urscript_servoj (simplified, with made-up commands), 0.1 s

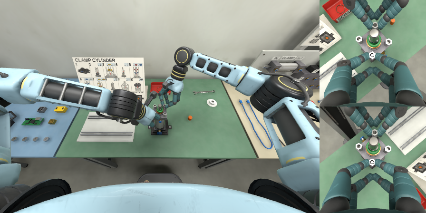R joints 83 26 -85 81 109 -89 4, 452 -34 191, -34 28 -90, 63 78 0, 7, tips 18 -13 130, 19 11 130, -19 6 128, -19 -5 128. L joints 102 41 -107 137 -115 64 -26, 373 35 190, 34 -28 -90, -64 -77 0, 7, tips 19 10 129, 19 -13 131, -19 -5 128, -19 6 128. Torso joints 780. Base. Head 0 54. Camera 127 0 620, 58 0 -81, 0 -100 0
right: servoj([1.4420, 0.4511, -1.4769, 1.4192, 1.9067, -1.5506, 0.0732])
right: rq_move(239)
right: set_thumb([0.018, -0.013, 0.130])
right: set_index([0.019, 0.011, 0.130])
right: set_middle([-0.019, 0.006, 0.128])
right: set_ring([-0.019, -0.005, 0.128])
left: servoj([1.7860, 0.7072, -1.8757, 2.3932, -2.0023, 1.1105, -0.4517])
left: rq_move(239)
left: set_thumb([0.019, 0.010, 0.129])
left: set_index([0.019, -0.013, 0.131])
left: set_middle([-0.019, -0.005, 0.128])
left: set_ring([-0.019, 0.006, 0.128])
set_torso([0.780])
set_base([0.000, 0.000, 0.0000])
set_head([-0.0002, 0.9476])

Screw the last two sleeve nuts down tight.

right: servoj([1.4354, 0.6938, -1.4972, 1.7693, 1.8068, -1.2531, 0.7130])
right: rq_move(255)
right: set_thumb([0.018, 0.002, 0.124])
right: set_index([0.019, -0.010, 0.119])
right: set_middle([-0.019, -0.011, 0.118])
right: set_ring([-0.019, 0.013, 0.119])
left: servoj([1.7879, 0.8445, -1.8956, 2.2652, -1.6412, 0.8915, -1.4138])
left: rq_move(255)
left: set_thumb([0.019, -0.003, 0.123])
left: set_index([0.019, 0.012, 0.118])
left: set_middle([-0.019, 0.013, 0.118])
left: set_ring([-0.019, -0.011, 0.118])
set_base([0.000, 0.000, 0.0002])
